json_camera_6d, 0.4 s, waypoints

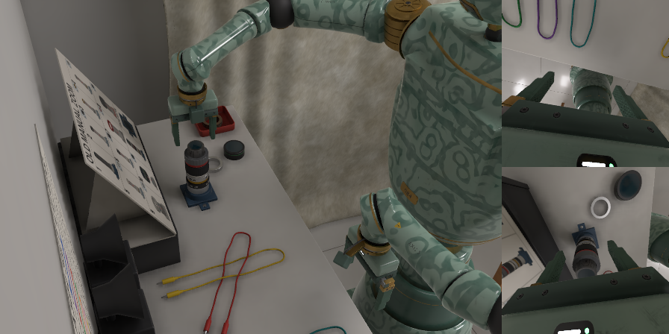R -140 -75 1419, -3 73 68, 95 -20 25, 80. L 231 234 1162, -2 73 68, -40 -63 67, 110. Base. Camera 1874, 2 -73 -68
{"right": {"position": [-0.140, -0.075, 1.419], "rotation": [-0.321, -0.650, 0.689, 0.947, -0.201, 0.252], "gripper": 0.080}, "left": {"position": [0.231, 0.234, 1.162], "rotation": [-0.917, 0.258, -0.304, -0.398, -0.630, 0.666], "gripper": 0.110}, "base": [0.000, 0.000, 0.000]}

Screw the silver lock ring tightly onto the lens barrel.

{"right": {"position": [-0.106, -0.032, 1.549], "rotation": [0.160, -0.671, 0.724, 0.987, 0.125, -0.103], "gripper": 0.080}, "left": {"position": [0.231, 0.233, 1.162], "rotation": [-0.917, 0.257, -0.305, -0.398, -0.630, 0.667], "gripper": 0.110}, "base": [0.000, 0.000, 0.000]}
